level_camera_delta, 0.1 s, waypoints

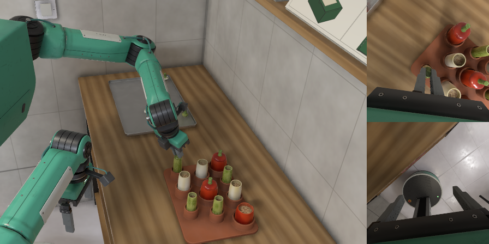R -229 814 752, 0 100 0, -19 0 -98, 110. L 24 885 1087, 25 93 27, 72 0 -69, 11. Base. Camera 1854, 3 57 82, 100 -5 0

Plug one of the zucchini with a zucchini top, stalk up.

R500500501500500500500 L500500500500500500511 B500499500
